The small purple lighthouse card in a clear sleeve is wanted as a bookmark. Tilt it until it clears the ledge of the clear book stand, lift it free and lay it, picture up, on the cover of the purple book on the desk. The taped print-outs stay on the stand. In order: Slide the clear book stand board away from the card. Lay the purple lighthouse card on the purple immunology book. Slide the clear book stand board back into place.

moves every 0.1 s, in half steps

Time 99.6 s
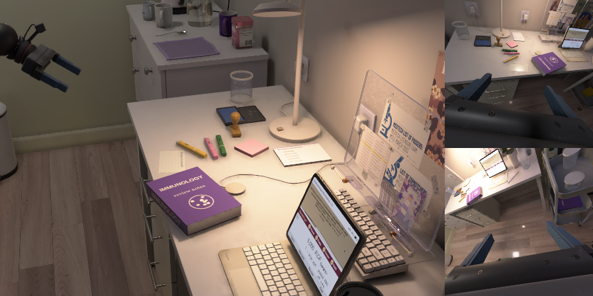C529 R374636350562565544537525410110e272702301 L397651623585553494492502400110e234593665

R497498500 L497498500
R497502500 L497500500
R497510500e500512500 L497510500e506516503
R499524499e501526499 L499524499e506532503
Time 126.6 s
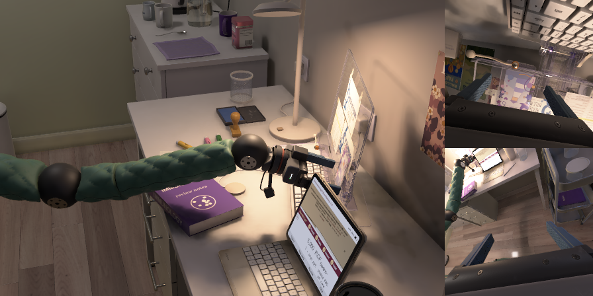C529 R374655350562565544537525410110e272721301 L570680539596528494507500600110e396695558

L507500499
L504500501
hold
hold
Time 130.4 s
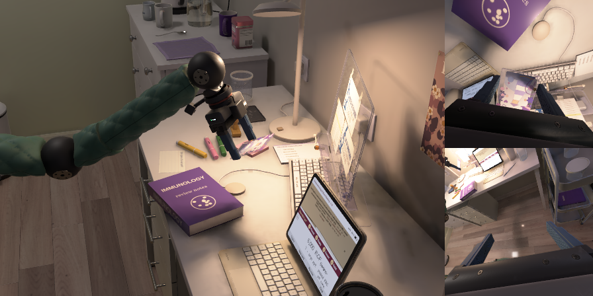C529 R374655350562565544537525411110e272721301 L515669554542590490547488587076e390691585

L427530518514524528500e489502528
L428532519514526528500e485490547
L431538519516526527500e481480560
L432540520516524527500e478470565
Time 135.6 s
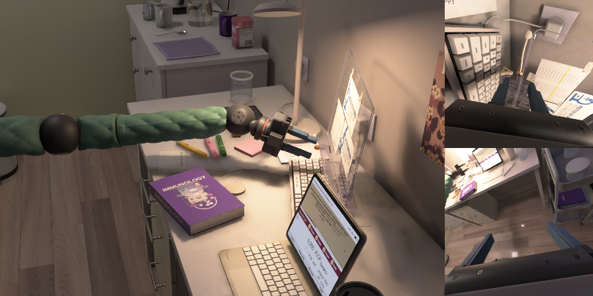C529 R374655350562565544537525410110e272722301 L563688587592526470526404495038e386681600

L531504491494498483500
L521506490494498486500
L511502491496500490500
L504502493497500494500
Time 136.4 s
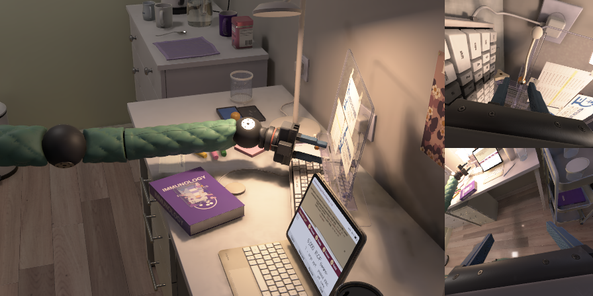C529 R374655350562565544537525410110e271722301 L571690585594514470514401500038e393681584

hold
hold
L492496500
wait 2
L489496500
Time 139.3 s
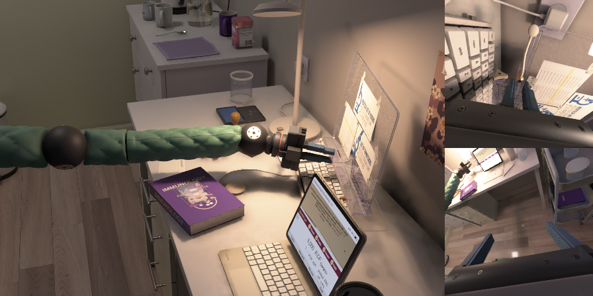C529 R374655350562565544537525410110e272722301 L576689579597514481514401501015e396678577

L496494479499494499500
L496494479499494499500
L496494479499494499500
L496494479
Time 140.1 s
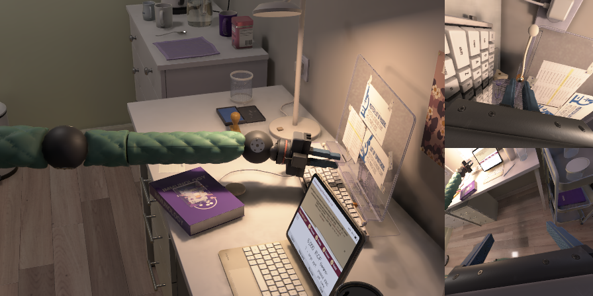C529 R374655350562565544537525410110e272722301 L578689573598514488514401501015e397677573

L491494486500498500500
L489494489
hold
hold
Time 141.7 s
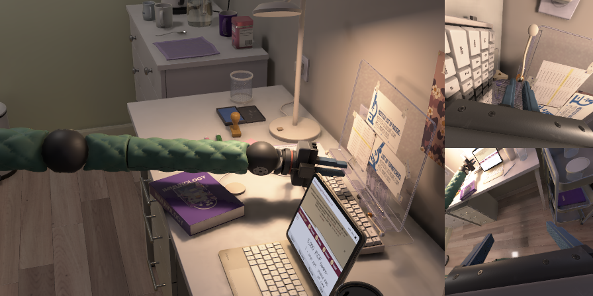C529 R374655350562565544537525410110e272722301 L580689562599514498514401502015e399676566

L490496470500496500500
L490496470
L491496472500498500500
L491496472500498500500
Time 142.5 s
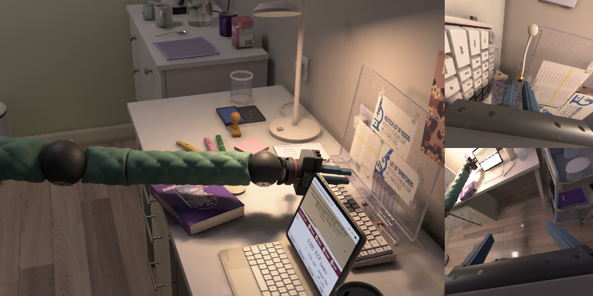C529 R374655350562565544537525410110e272721301 L581689553599514505513401503015e400679557

L493494470500498500500
L493494470499498499500
L493494473499498499500
L491494475500498500500
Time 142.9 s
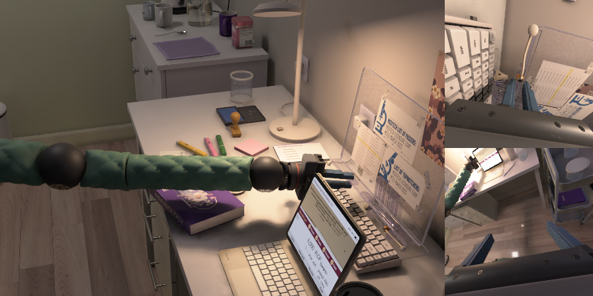C529 R374655350562565544537525410110e272721301 L582689548599513508513401504015e401677551

L490492476500498500500
L489490483
L489492486500500500500e502486458
hold
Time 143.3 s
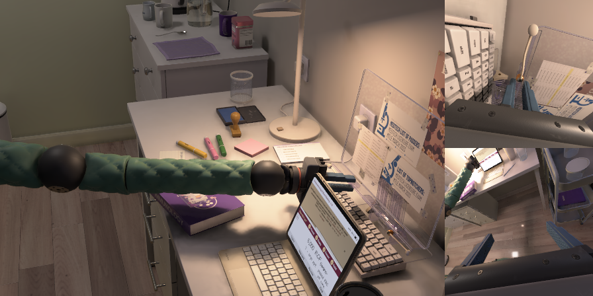C529 R374655350562565544537525410110e272721301 L582689545599514510513401504015e401677547

hold
hold
hold
hold
L487494499499502499524
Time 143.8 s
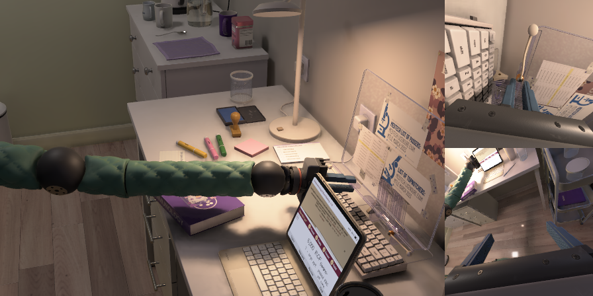C529 R374655350562565544537525410110e272721301 L582689545599514510513401504015e401677546

hold
hold
hold
L487494502
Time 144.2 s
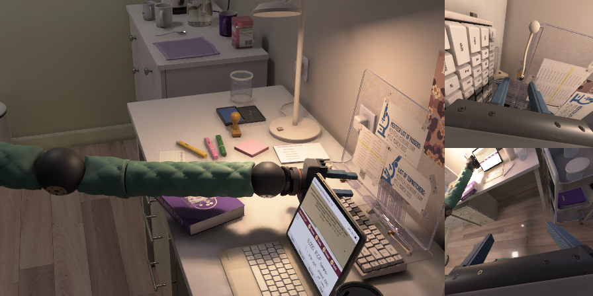C529 R374655350562565544537525410110e271721301 L582689544599513510513401504039e401677545

R497496503 L482494499500502503500e497518492
L472492500500502508500e490550507
L466494506500502511500e489552517
L459486507500504514500
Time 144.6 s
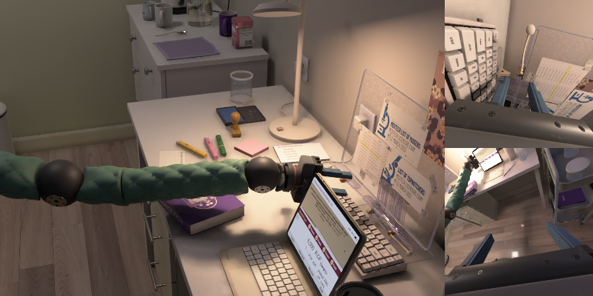C529 R374655350562565544537525411110e272721301 L578688544598520508520402504039e398688549

R499496501 L449482506500506520500
L441476506502506527500
L436470508500508531540
L434464513500508534540
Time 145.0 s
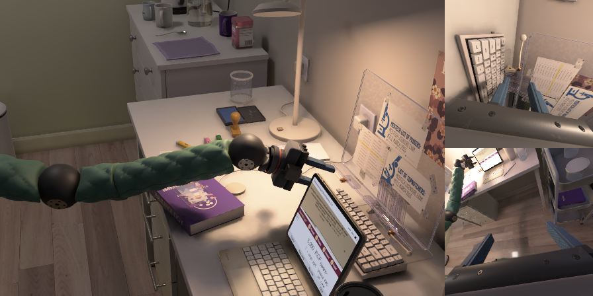C529 R374655350562565544537525410110e272721301 L567684544593536504536407502039e395698560

L432458520502508535540
L437452525500508537540
L441452526500508537540
L442446530500508537530
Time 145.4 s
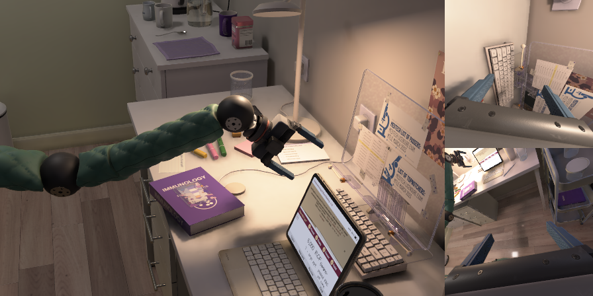C529 R374655350562565544537525410110e272721301 L551674549579561499561421498109e394694568

L447450529500508534500
L452450529499506530500
L458458526500506525500
L468466522500504520500
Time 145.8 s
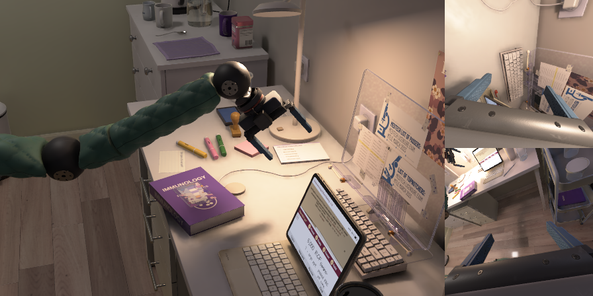C529 R374655350562565544537525410110e272721301 L542665555565576495576435494110e396684571

L476472516502504516500
L486484509500502508500
L493492504
hold
hold
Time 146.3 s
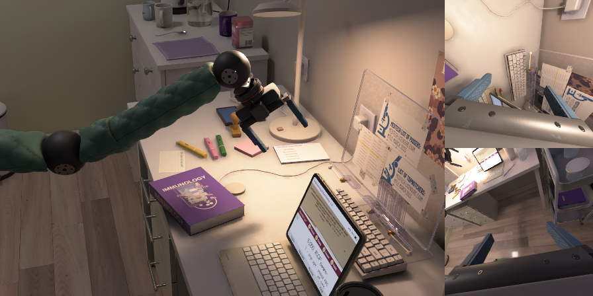C529 R374655350562565544537525410110e272721301 L540662556560580495579439494110e397680572

hold
hold
L501496501
hold
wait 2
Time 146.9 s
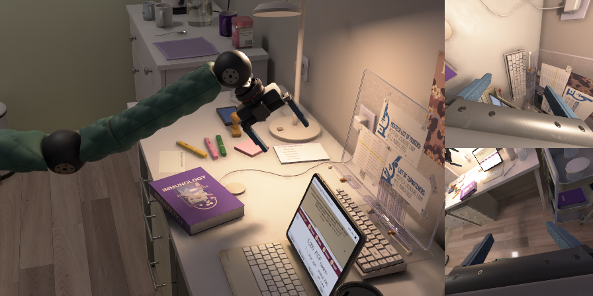C529 R374655350562565544537525410110e272721301 L540662556560580495579439494110e397679572

hold
hold
hold
hold
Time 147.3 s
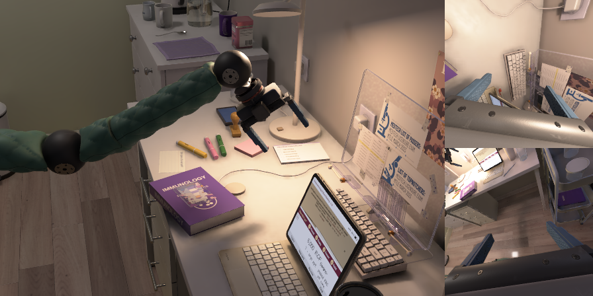C529 R374655350562565544537525410110e272721301 L540662556560580495579439494110e397679572

hold
hold
hold
hold
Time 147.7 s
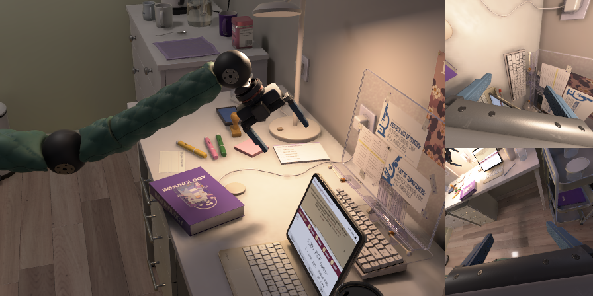C529 R374655350562565544537525410110e272721301 L540662556560580495579439494110e397679572

done
